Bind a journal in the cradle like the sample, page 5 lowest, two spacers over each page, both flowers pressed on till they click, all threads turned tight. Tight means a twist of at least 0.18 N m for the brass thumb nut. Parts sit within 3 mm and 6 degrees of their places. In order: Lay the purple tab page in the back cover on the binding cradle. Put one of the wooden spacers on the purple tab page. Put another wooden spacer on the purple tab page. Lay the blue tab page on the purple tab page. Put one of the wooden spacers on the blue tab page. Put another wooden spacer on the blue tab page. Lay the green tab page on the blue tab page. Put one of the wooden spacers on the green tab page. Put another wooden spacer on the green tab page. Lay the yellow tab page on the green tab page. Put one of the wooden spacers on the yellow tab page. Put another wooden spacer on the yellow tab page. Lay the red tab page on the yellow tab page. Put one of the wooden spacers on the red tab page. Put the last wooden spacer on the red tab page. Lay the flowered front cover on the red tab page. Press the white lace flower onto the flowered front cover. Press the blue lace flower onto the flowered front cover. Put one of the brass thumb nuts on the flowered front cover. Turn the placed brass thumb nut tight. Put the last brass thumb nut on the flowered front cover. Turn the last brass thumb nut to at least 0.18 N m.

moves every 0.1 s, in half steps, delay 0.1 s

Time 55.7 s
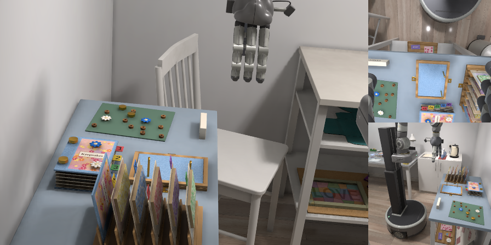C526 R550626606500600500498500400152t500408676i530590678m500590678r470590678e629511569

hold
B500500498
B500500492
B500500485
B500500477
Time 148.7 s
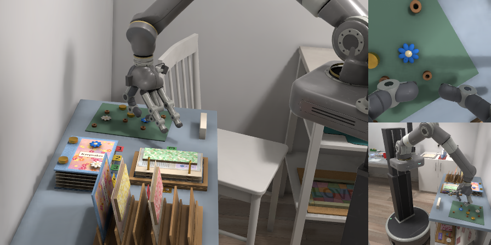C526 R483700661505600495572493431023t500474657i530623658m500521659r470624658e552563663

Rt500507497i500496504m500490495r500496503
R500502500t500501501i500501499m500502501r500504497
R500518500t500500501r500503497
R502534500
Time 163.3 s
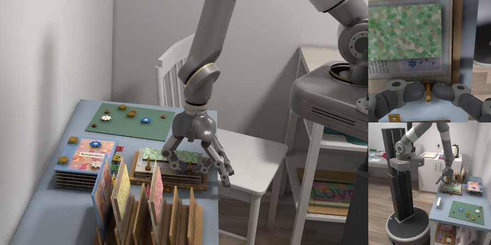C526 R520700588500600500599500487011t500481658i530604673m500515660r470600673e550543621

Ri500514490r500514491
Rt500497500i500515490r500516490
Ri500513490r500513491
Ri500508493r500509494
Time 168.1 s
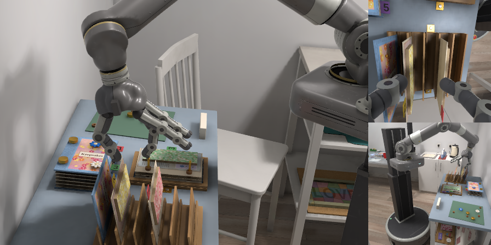C526 R484663543526596499596474496044t500456676i530621660m500524678r470624657e537559604

R464492451500498498500t500513500
R463494453498498498500t500513499
R475496466t500502500m500498500
R485498482500500500500t500503499i500501499m500494498r500497503e490532488
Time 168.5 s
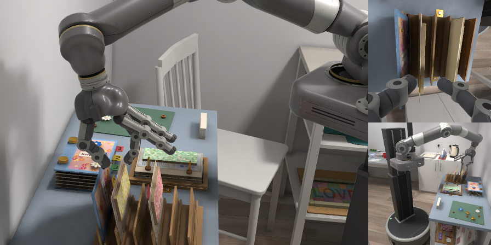C526 R477661532529596499596471498028t500470676i530621660m500522678r470624657e534571592

R492498490500500500500t500504500i500503497m500501500r500501500e487532501
R495502487500496500500m500501500e482546506
R496500483t500505500m500503501r500501499e479558514
R490496492500502500500t500501500m500499500e480560516
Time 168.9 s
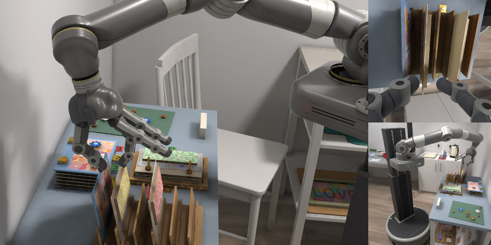C526 R475661528529596500596471499024t500473676i530621661m500521678r470624658e531579590

R489496502500504500500t500503499i500502498m500494499r500499501e490538510
Rt500501500i500504496m500498500r500502498
R500498500500500500500t500502500i500505496m500502500r500503497
Rm500504501
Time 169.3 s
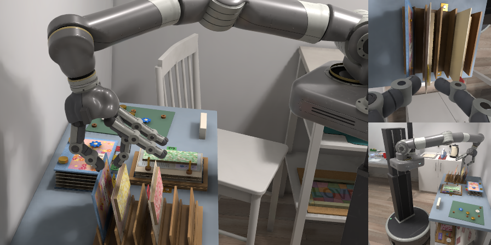C526 R473661528529596499596471498019t500475675i530620661m500518677r470622659e528588592

R500502500
R504514499r500504496
R509526498
R508532500
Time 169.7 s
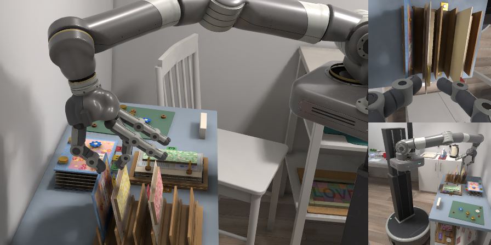C526 R474663528529596499596471498021t500476676i530625657m500521678r470622659e528588592

R508536502
R508534502
R506526499
R504512499
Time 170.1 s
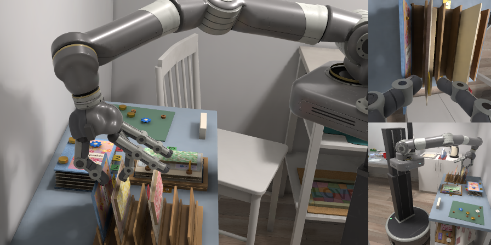C526 R476670528529596499596471498021t500477675i530625657m500521678r470622659e527591595

R500506500
Rt500498501
Rt500502501m500496500r500503497
Rt500503501m500495500
Rt500503501m500495500
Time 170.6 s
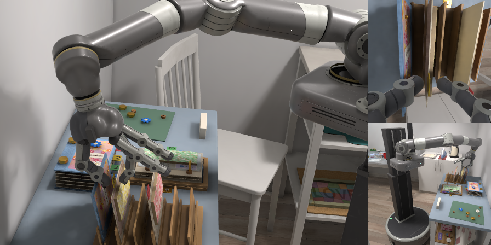C526 R476671528529596499596471497017t500480675i530625657m500520678r470622660e527591595

Rt500504500m500495500r500503497
Rt500505500m500495500
Rt500505500m500495500
Rt500505500m500495500
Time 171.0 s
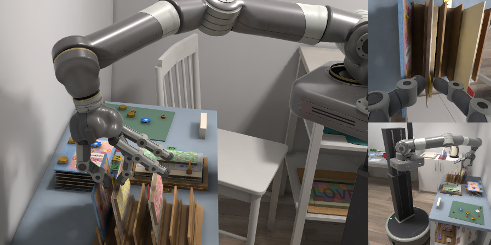C526 R476671528529596499596471498006t500484676i530625657m500514678r470621660e527592595

Rt500505500m500495500
Rt500505500m500495500
Rt500505498i500499501m500491496r500503497
Rt500515492i500495504m500476486r500500499
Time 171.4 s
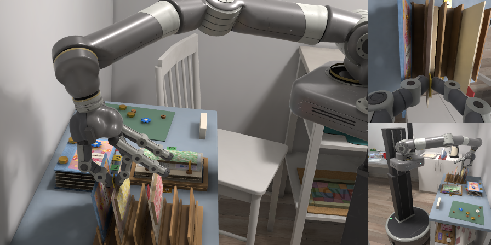C526 R476671528529596499596471498000t500488676i530625657m500510679r470621661e527592595

Rt500524486i500493506m500462475r500497503
Rt500526484i500493506m500460473r500494505
R500496500t500526485i500492506r500494505
R498480502500502500500i500492506r500493505
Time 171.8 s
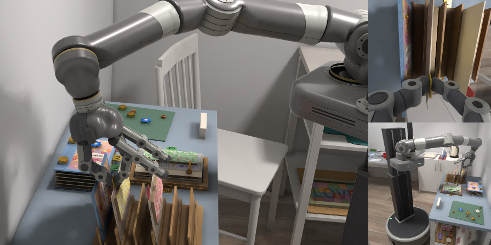C526 R476671528529596499596471498000t500490675i530617663m500508677r470615666e527592595

R493462503500504500500i500492506
R487436505500506500500i500492505r500496503
R483418513500506500500i500492505r500496503e508470493
R485422542492506500500e499466549
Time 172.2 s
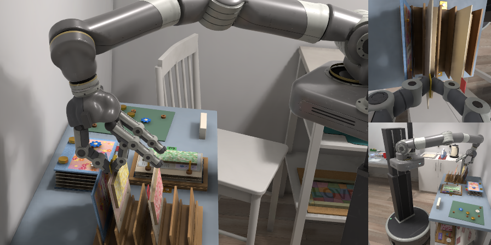C526 R473658529529596498595471494000t500490675i530607670m500508677r470609670e528586594

R488436573480506500500i500493504r500499501e495460607
R491448598473506500500e504454638
R497460608469508499500e515458647
R505474610469514493500i500496502
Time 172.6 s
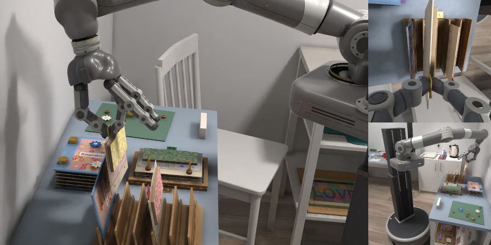C526 R471646548528594479595470495000t500490675i530601674m500508677r470606671e530576622

R509486610470520489500
R515498600473526484500
R522506585476530478500
R523514571481532475500
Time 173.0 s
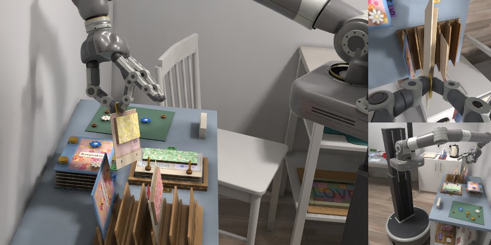C526 R474645567531585458591460486000t500490675i530598675m500508677r470606671e535577645

R525520565483534474500
R526522559484534472500
R528520557486532472500
R528522557485532474500
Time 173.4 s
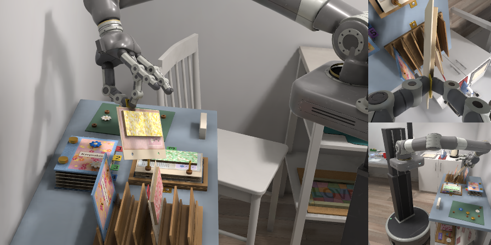C526 R480649582533570437572438469000t500490675i530598675m500508677r470606671e545587669

R528522557485532474500
R528522559485532474500
R528522557485532474500
R529522555485532474500
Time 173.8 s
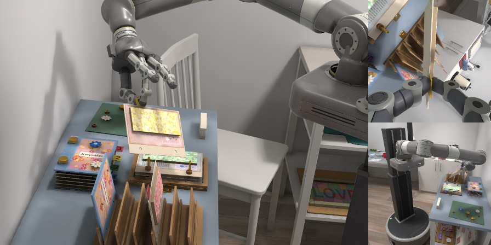C526 R486654595527556422549422461000t500490675i530598675m500508677r470606671e557595684

R529522555485532474500
R528524557485532474500
R528522557485532474500
R531522556485532476500
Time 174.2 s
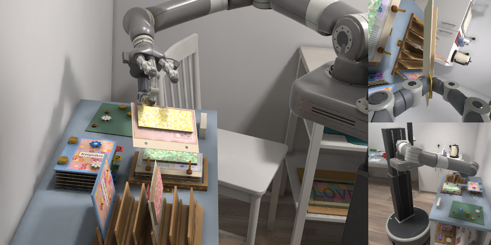C526 R492659607515542411522410461000t500490675i530598675m500508677r470606671e573602696

R531524554484530478500
R528536551486528479500
R523550546488526481500
R514554528492516490500
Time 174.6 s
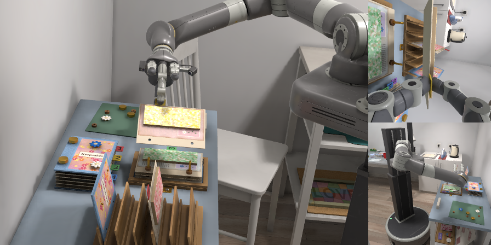C526 R498667618500531405499405469000t500490675i530598675m500508677r470606671e588610703

R506548510496504499500
R500530500
R500512498
Ri500498500
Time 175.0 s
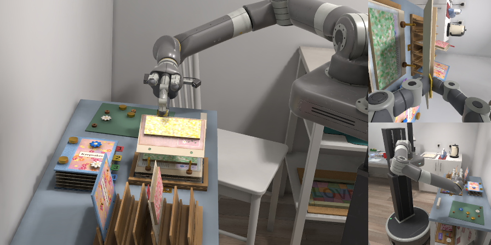C526 R498674620499529404498404471000t500490675i530598675m500508677r470606672e589615703

R500498500502500500500
hold
R500500500i500499501
R500512500498500500500
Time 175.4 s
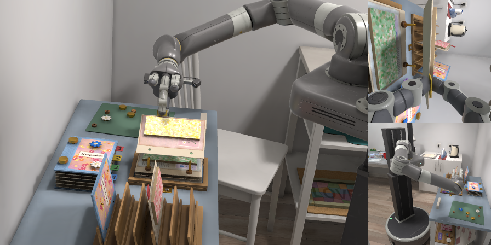C526 R498673620499530405498405470000t500490675i530596675m500508677r470606672e589615703

R498524500
R498526500500500500500
R500520502504500499500
R500516500506500499500
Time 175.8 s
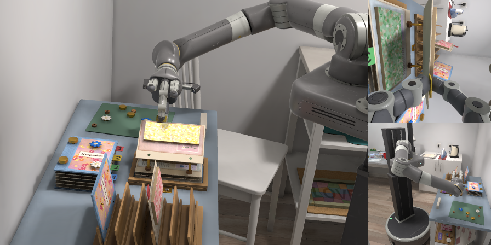C526 R498679620499530405498405470000t500490675i530595677m500508677r470606672e588617703

R500516500506500499500
R500516500506500499500
R500512500508500500500
R500506500e502502500
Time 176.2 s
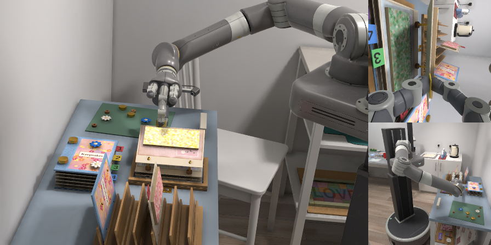C526 R498682620499535406498406465000t500490675i530595677m500508677r470606672e587616702

Re506506501
hold
hold
R500504500510500500500
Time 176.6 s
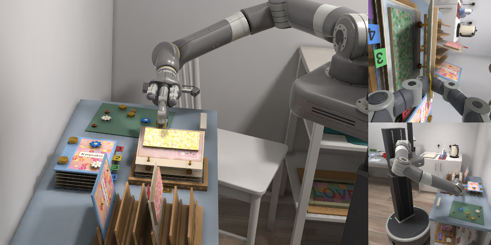C526 R498682620499536407498407464000t500490675i530595677m500508677r470606672e587617702

R500506498522500501500
R501506496527500500500
R501508496525500499500t500519490m500469482r500501499
R500510500521500498500t500507497m500488495
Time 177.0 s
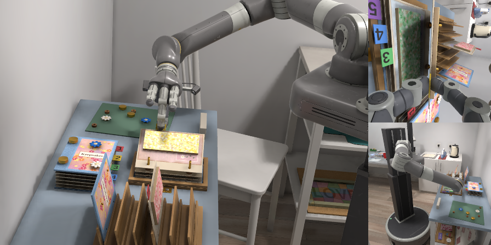C526 R498684619499549413498413451000t500490675i530595677m500508677r470606672e586610702

R499512506518500500500t500499500m500501500r500501500
R501516506518500500500t500499499m500502500
R501518506516500500500t500501499m500500499
R501516506516500500500t500501499m500501500
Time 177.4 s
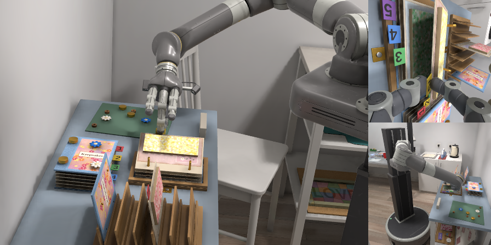C526 R498688621499562422497422438001t500486676i530595677m500511677r470606672e583600701

R501516506516500500500t500497499i500502499m500504500
R501518506516500500500t500491500i500515491m500510501r500510493
R501518504516500500500t500493500i500517491m500507501r500513491
R499512504516500500500t500489500i500516490m500510500r500513491
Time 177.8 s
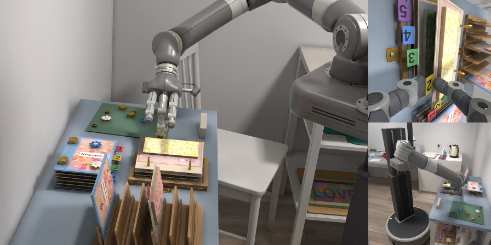C526 R498692622499571430497430429014t500480675i530606671m500518678r470613666e580594699

R499508504516500500500t500494500i500516489m500505500r500510492
R501500506510500500500t500497500i500511491m500503500r500506494
R501492506i500511491r500504496
R501482506i500508493r500504497
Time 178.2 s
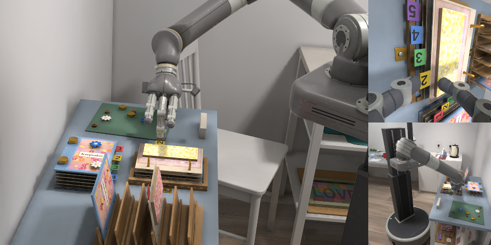C526 R498693623499577436497436424025t500475676i530619662m500523678r470621660e578590697

R500474502i500504496
R500482500
R500494500
Ri500504496
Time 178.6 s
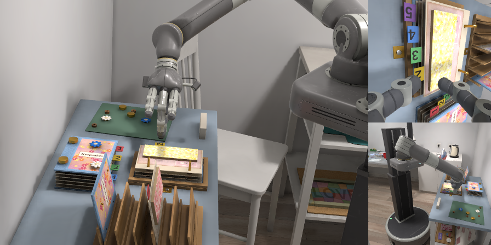C526 R498689624499577436497436424024t500475676i530621660m500523678r470624657e579587697

Ri500505496
hold
Rt500491504i500503497m500509503
Rt500471507m500531506
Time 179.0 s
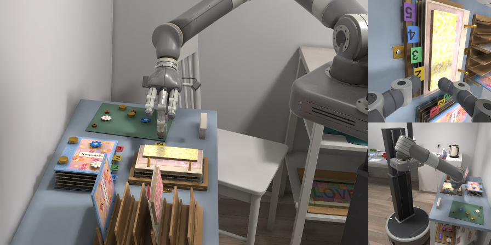C526 R498689624499576436497436424027t500474676i530625657m500524679r470625657e579587697

Rt500445504m500552503
Rt500444499m500553498
Rt500455493m500541494
Rt500476493
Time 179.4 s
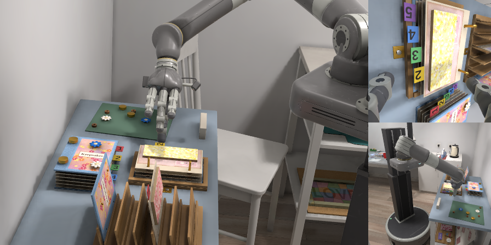C526 R498689624499576436497436424139t500419680i530625657m500581681r470625657e579587697

Rt500488495
hold
R498500502502500500500t500501499m500497499
R486500509506496501500t500511500m500489500
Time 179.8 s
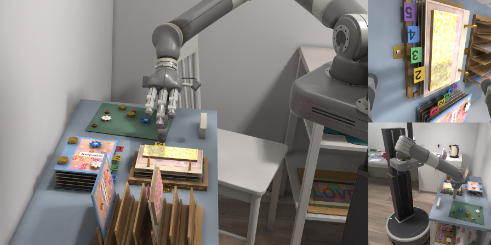C526 R498689624499577436497436424152t500409676i530625657m500590678r470625657e579587697

R473502519510492502500t500511500m500489500
R464502525512490503500t500511500m500489500
R457502527514488503500t500508499m500489499
R455502527516488503500t500507499m500490499
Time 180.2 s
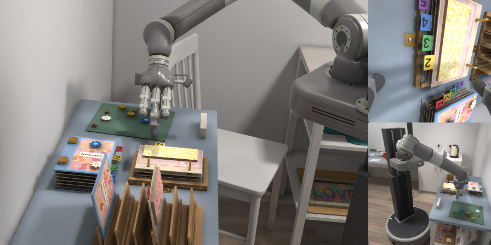C526 R492690628502581442503442419132t500421676i530625657m500576679r470625657e574586694

R455504527516488503500t500506499m500489499
R457504529515488505500t500506500m500488500
R456504531515488505500t500507500m500487500
R457502529516490503500t500508500m500487500
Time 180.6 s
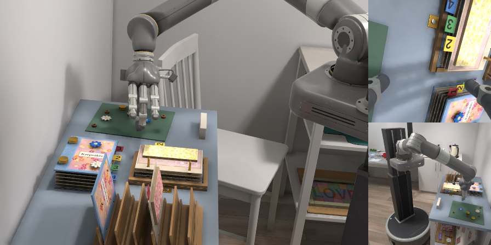C526 R481691636504588453514452413108t500429676i530625657m500560678r470625657e563584686

R457504527516490503500t500509500m500487500
R457504527516488503500t500509500m500487496
R457504529516488503500t500509500m500488491
R457502527515488505500t500509500m500487484
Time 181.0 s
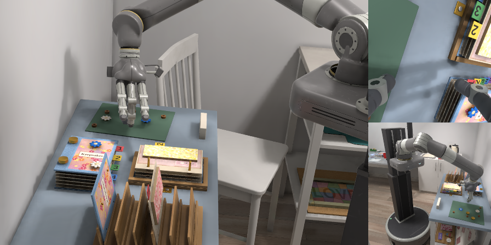C526 R471692643506593463523463410082t500438676i530625657m500543674r470625657e555585679

R457504527515488505500t500510500m500488486
R457504529518488504500t500510500m500489491
R457504527518488504500t500510497m500490497
R457502527515488505500t500512490m500494499
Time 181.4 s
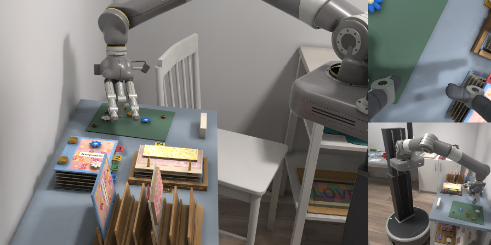C526 R461693649506597475533475409057t500449676i530625657m500529660r470625657e548586671

R457502529515490505500t500512486m500495500e472520471
R456504531516490503500t500511485m500496500
R457506527516488503500t500511489
R459510526515488505500t500509495
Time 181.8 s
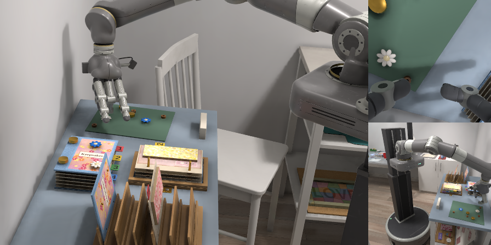C526 R451693656505599486542486410036t500464659i530625657m500524660r470625657e541591664

R466520523513490505500t500507498
R476530515510494502500t500506500
R488534508t500506501
R496522501t500505499i500498502m500495498r500498502
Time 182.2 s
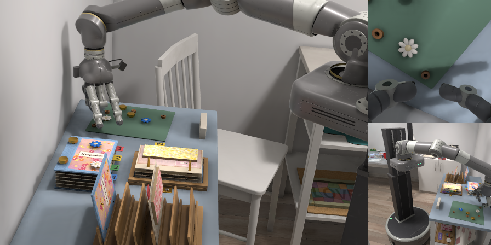C526 R446699660504600493546492412028t500472658i530625657m500523660r470625657e536598658

R500508500502500502500t500502500i500500501m500499500r500500501
Rt500502499i500498502m500494498r500498502
Rt500501501i500501499m500502501r500501499
R500502502
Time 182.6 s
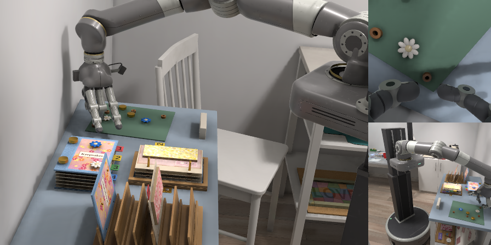C526 R446700660503600494546493412021t500475657i530623658m500519659r470623658e537599658

R500516500
R498532500i500503497r500503497
R498538500
R500536498
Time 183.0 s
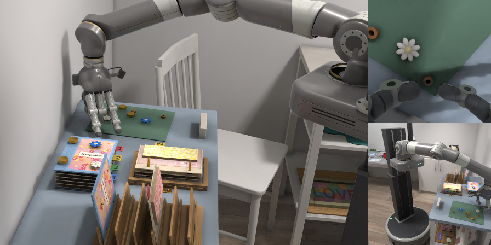C526 R445706660503600494546493412024t500475658i530622659m500522660r470622659e536603657

R500520500
hold
R498500500
Rt500505500i500502498m500496500r500502498
Rm500495500
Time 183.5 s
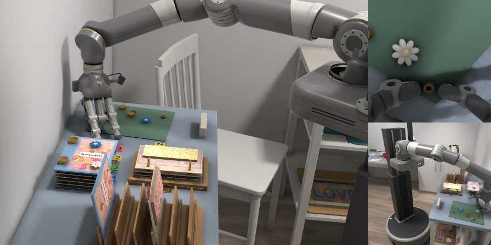C526 R445709660503600494546493412023t500476658i530622659m500522660r470622659e535605656

Rt500505500m500495500
Rt500504500i500503497m500495500r500503497
Rt500503500m500495500
Rt500503500m500495500
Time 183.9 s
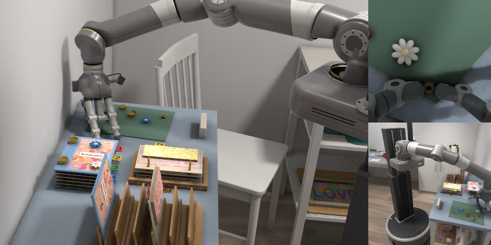C526 R445709660503600494546493412012t500481658i530621660m500516660r470621660e535605656

Rt500499500m500499500
Rt500501498i500503497m500497498r500503497
Rt500502498i500499501m500496497r500499501
Ri500495504r500495504
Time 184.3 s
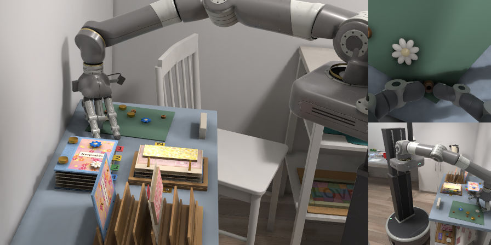C526 R445709660503600494546493412010t500481658i530620661m500514660r470620661e535605656

Rt500503499i500494505m500496499r500494505
Ri500494504r500494504
Ri500495504r500495503
R502500500r500496503
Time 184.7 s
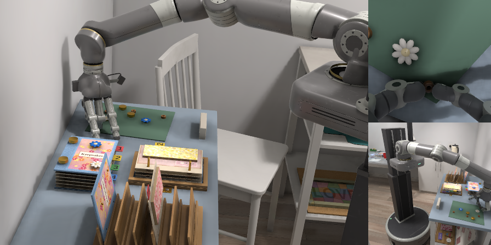C526 R445709660503600494546493412008t500482657i530615666m500514659r470615666e535605656

R500488500i500495503r500493504
R502472498i500498501r500493504
R511450486500496500500t500503499m500495498r500497502
R521436470498494500500r500496502e518434520
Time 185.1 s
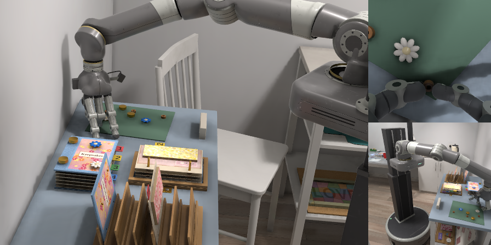C526 R446705659503600494547493412008t500482658i530606672m500513660r470606671e537599658

R540444441498488498500e523430524
R555464416498482498500
R562472405497480497500r500497501
R565472402497480495500
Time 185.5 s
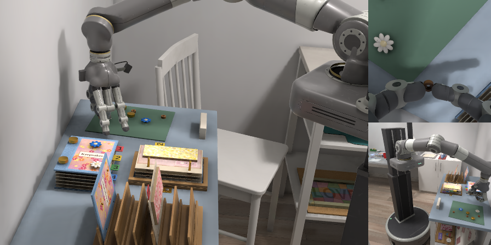C526 R454695647504600494555493416008t500482658i530605672m500513660r470603673e541586662

R567472400497478495500
R567472400497478497500e515454495
R565472402497480497500e514462493
R565474402497480497500e507464485
